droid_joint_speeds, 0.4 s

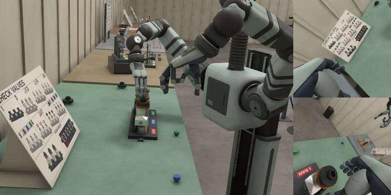R joints 150 43 52 113 33 -43 -78, 416 -107 174, 0 -1 -100, 18 98 -1, 60, tips 13 3 105, 17 76 105, 3 76 105, -10 76 102. L joints 162 36 28 65 59 -61 -90, 504 349 315, -1 0 -100, -82 57 1, 66, tips 13 0 105, 20 -79 106, 5 -78 106, -8 -34 55. Torso joints 622. Base. Camera 942 1082 547, -40 -87 -29, -91 41 5

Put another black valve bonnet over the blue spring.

[0.24, 0.27, -0.41, -0.24, 0.33, 0.11, -0.07, 0.24, 0.000, 0.000, 0.000, 0.000, 0.000, 0.000, 0.000, 0.000, 0.000, 0.000, 0.000, 0.000, -0.01, 0.00, 0.00, -0.01, 0.00, 0.00, 0.00, 0.18, 0.000, 0.000, 0.000, 0.000, 0.000, 0.000, 0.000, 0.000, 0.000, 0.000, 0.000, 0.000, 0.000, 0.000, 0.000, 0.000]
